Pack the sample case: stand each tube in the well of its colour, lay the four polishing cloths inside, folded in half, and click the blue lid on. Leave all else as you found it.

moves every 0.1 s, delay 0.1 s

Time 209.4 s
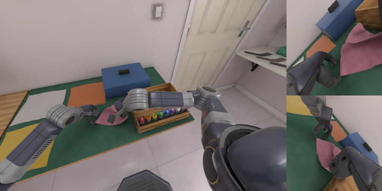C546 R473619328500600500430499572000t517538623i523546624m506542623r490543556l478542551e567584326 L427633333500600500508500400043t515482624i524424625m507424625r490460566l478461560e385602245

L505493496
L507493495501501500500
L509495494
L510497494500500500500
L510500494
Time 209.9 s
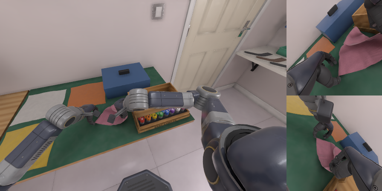C546 R473619328500600500430499572000t517538623i523546624m506542623r490543556l478542551e567584326 L430630331500600501507501400043t515482624i524424625m507424625r490460566l478461560e385602245

L509502495
L507505496
L504507498
L501506499
L500504499
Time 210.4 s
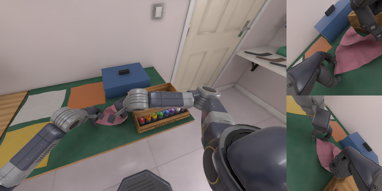C546 R473619328500600500430499572000t517538623i523546624m506542623r490543556l478542551e567584326 L434632329500600500507500400043t515482624i524424625m507424625r490460566l478461560e386604245

L500502499
hold
hold
hold
hold
